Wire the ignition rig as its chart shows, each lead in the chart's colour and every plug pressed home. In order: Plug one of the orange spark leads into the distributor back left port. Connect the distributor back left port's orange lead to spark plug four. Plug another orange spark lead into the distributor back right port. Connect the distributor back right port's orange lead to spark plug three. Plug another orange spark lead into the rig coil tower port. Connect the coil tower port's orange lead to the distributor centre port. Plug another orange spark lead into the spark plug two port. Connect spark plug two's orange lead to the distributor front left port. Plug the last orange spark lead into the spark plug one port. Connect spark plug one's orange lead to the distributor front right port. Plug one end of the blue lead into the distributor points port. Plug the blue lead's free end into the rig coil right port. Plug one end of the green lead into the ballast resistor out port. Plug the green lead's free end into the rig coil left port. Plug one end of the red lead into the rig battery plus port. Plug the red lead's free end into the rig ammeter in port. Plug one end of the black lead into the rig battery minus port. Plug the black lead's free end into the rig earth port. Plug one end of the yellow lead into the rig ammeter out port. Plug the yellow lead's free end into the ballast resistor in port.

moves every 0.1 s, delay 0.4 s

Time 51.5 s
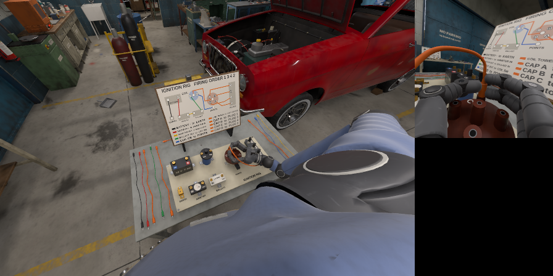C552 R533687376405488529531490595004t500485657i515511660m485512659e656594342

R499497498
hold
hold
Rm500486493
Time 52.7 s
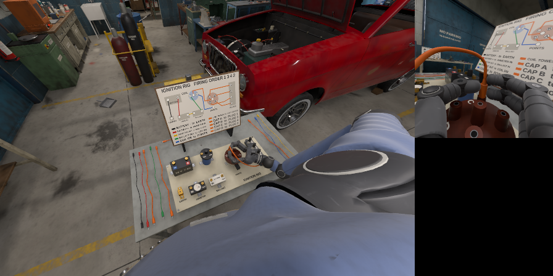C552 R533686375405488530531490595015t500480657i515517659m485518659e656594340

Ri500499500
hold
hold
hold
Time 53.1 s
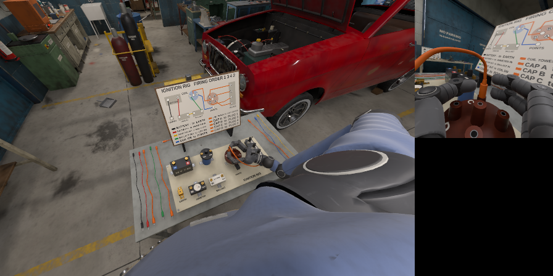C552 R533686375405489530531490595026t500475659i515524660m485524660e656594340

hold
R502498498
R511493496500499499500
R523487496500497498500
R534481500499491495500
R539478506498485492500
R538481513498480490500
R536486518498477489500
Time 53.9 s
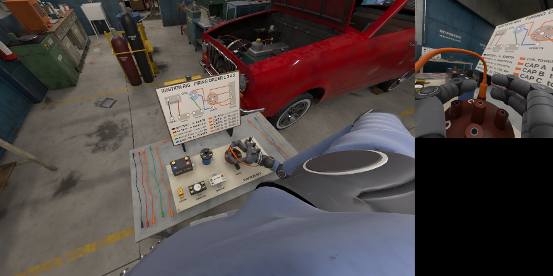C552 R535686375405489529530490595025t500475659i515523660m485524660e657592340

R532489519499478488500
R531490518500480489500
R532492513500483489500
R535495509500487489500
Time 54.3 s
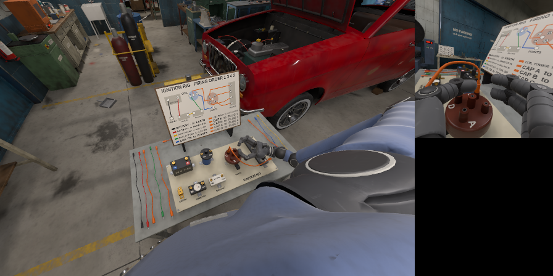C552 R549679377401499512512490599025t500476659i515523660m485524660e666574334

R538498506501489490500
R539499505501490490500
R536500504501491491500
R535500504501492491500
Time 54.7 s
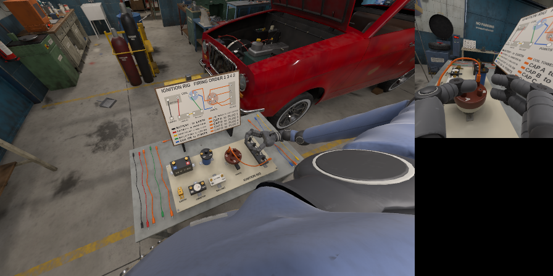C552 R563676382402513485483491598025t500476659i515523660m485524660e670563330

R536502502502493490500
R538503501503493488500
R541506499503492487500
R543510497504493485500
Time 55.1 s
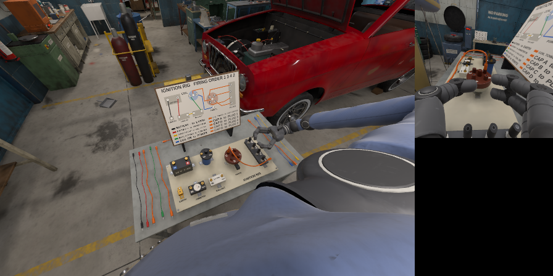C552 R579677384407525473470493595025t500476659i515523660m485524660e672558328

R546514495505493484500
R548516492506494483500
R544516493506494483500
R537514494505495485500
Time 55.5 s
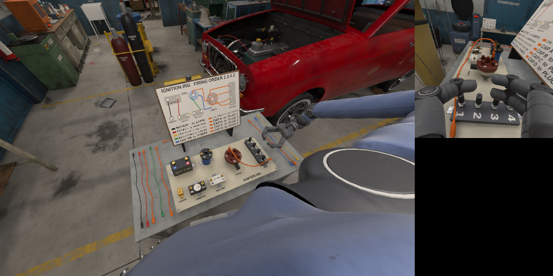C552 R595679385415540466462495592025t500476659i515523660m485524660e672557328

R529510496504496488500
R516505497
R505501498
hold
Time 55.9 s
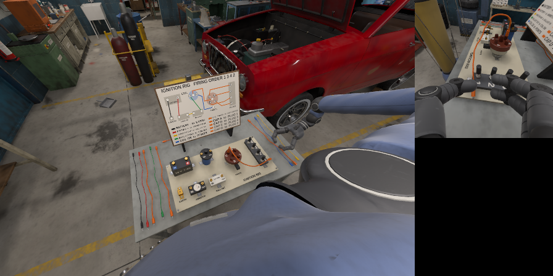C552 R615686383428560465455498589025t500476659i515523660m485524660e672555326

hold
hold
R496506496501499499500
R492514493502499498500
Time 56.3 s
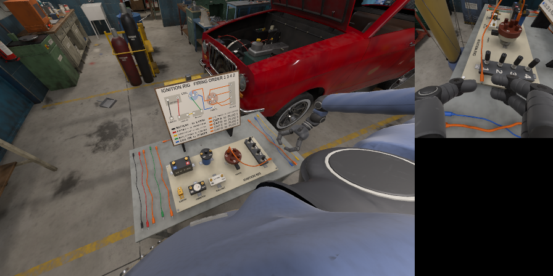C552 R623690382435568465452499588025t500476659i515523660m485524660e673554325

R488522490501497498500
R487527488501496498500
R486526489500496498500
R487522490
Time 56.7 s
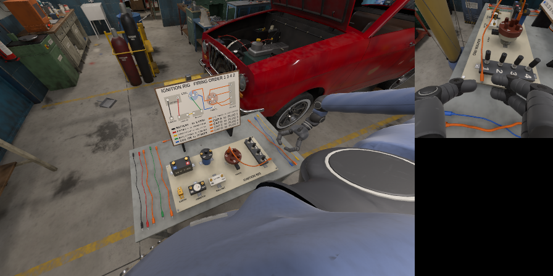C552 R623691382436568465451499587025t500476659i515523660m485524660e673555326

R490516492501499499500
R492511493
R496504496
hold
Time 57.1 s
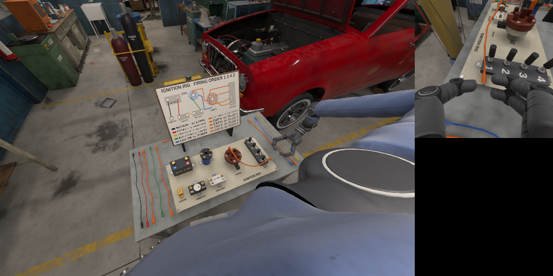C552 R618702378440570462447500585025t500476659i515523660m485524660e671558330

R500499499
R499499499500500500500
hold
hold
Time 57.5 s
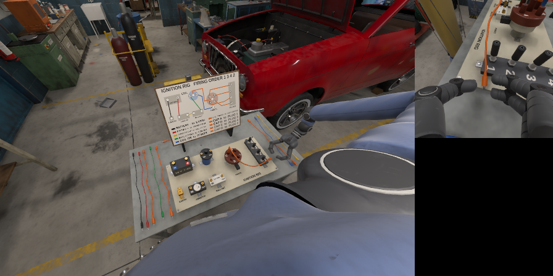C552 R615707375441571462446500584025t500476659i515523660m485524660e670560331

hold
R495502496504500493500
R490506493508500487500
R486510491510501485500
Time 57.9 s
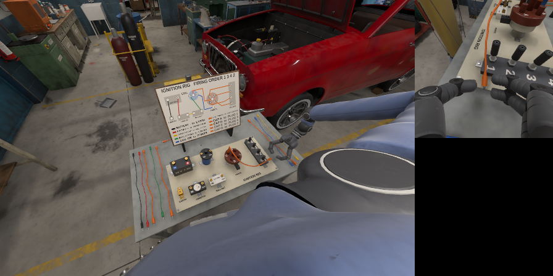C552 R615707376441571462446500584025t500476659i515523660m485524660e669560331

R486513491510501486500
R487517493507501491500
R490517495503500496500
R493515496501500499500
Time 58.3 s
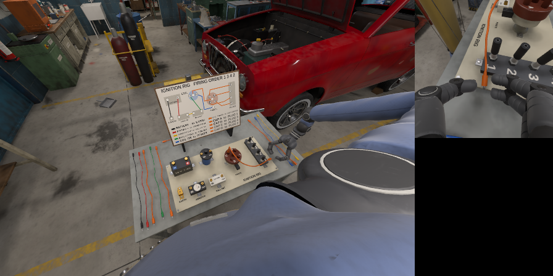C552 R613709374447577465446501584025t500476659i515523660m485524660e671558328

R496510496
R498509494i500503504
Ri500505506
hold
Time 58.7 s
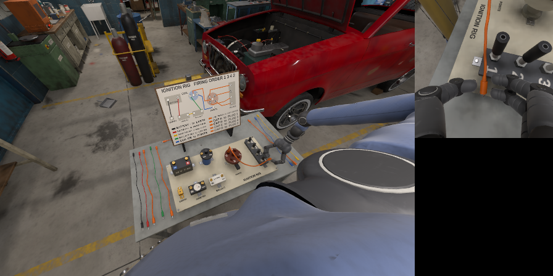C552 R609717373458587473446500584025t500476659i515523660m485524660e672557328

Ri500506508m500500502
Ri500507509
hold
R499505494i500508510
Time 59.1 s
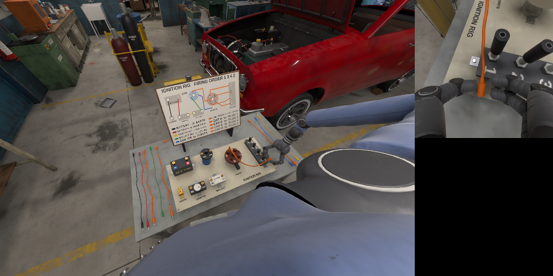C552 R608718373457587475447498585023t500476659i515520655m485523659e672558329

R503495497i500509510m500500502
R507483500i500509510
R509472504i500508507
R509468505i500500499m500500499
